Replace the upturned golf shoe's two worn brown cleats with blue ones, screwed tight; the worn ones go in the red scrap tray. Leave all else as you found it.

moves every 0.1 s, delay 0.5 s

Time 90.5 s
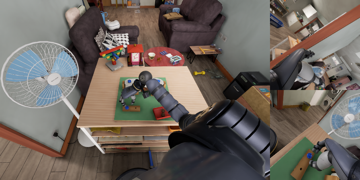C549 R486654356500600500401500483032t515523625i523570626m506570625r490541566l479539560e559624307 L353544249536487592593497464096t515512623i521394624m504394625r487393622l472396602e402619195 E463549

hold
hold
R500501500500503500500
R500502500500506500500
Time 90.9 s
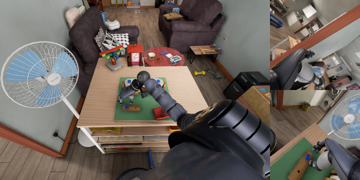C549 R485654356500600500401500483032t515523625i523570626m506570625r490541566l479539560e559624307 L353544249536487592593497464096t515512623i521394624m504394625r487393622l472396602e402619195 E463549

R500504499500509500500
R500505499500513500500
R500506498500516500500
R499506499500517500500
R499507499500517500500
R500506499500517500500e495509480
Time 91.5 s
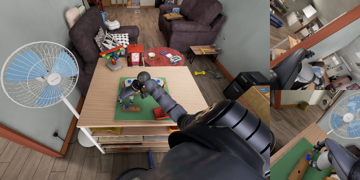C549 R485654356500600500401500489032t515523625i523570626m506570625r490541566l479539560e560625304 L353544249536487592593497463096t515512623i521394624m504394625r487393622l472396602e402619195 E463549

R500505499500514500500
R500505499500510500500
R500508499501506500500
R500511499
